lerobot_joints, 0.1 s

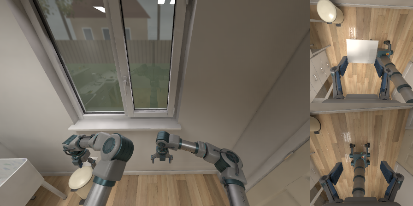R joints 90 24 -82 101 -89 98 -102, 451 -43 342, 0 0 -100, 0 -100 0, 96. L joints 120 -20 117 107 -113 -68 -75, 428 420 341, 0 0 -100, 1 -100 0, 71. Torso joints 438. Base. Head 0 31. Camera 85 1 1015, 85 0 -53, 0 -100 0
{"right_j1.pos": 90.4, "right_j2.pos": 23.8, "right_j3.pos": -82.1, "right_j4.pos": 101.4, "right_j5.pos": -88.7, "right_j6.pos": 97.7, "right_j7.pos": -102.3, "right_grip.pos": 100, "left_j1.pos": 120.0, "left_j2.pos": -20.4, "left_j3.pos": 117.3, "left_j4.pos": 106.5, "left_j5.pos": -113.5, "left_j6.pos": -68.5, "left_j7.pos": -74.6, "left_grip.pos": 74, "t1.pos": 438.3, "forward.pos": 0.0, "left.pos": 0.0, "turn_left.pos": 0.0, "pan.pos": -0.1, "tilt.pos": 31.5}

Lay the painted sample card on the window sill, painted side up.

{"right_j1.pos": 90.5, "right_j2.pos": 23.8, "right_j3.pos": -82.1, "right_j4.pos": 101.6, "right_j5.pos": -88.7, "right_j6.pos": 97.7, "right_j7.pos": -102.2, "right_grip.pos": 100, "left_j1.pos": 120.1, "left_j2.pos": -20.4, "left_j3.pos": 117.3, "left_j4.pos": 106.7, "left_j5.pos": -113.4, "left_j6.pos": -68.4, "left_j7.pos": -74.7, "left_grip.pos": 65, "t1.pos": 438.3, "forward.pos": 51.7, "left.pos": -0.8, "turn_left.pos": -0.1, "pan.pos": -0.1, "tilt.pos": 31.5}
